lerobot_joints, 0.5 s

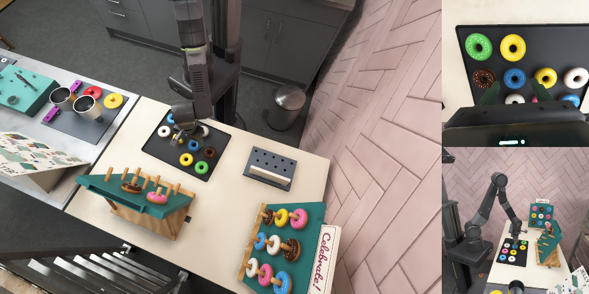R joints -45 37 114 0 29 29, 357 205 61, 0 1 -100, 26 -96 -1, 69. Torso joints 531. Base. Camera 597 552 888, -32 -26 -91, -60 80 -1
{"j1.pos": -44.8, "j2.pos": 37.2, "j3.pos": 113.6, "j4.pos": 0.3, "j5.pos": 28.8, "j6.pos": 29.3, "grip.pos": 62, "t1.pos": 530.7, "forward.pos": 0.0, "left.pos": 0.0, "turn_left.pos": 0.0}

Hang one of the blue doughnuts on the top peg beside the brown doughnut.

{"j1.pos": -45.3, "j2.pos": 39.3, "j3.pos": 114.1, "j4.pos": 0.1, "j5.pos": 26.2, "j6.pos": 29.9, "grip.pos": 62, "t1.pos": 530.6, "forward.pos": 0.0, "left.pos": 0.0, "turn_left.pos": 0.0}
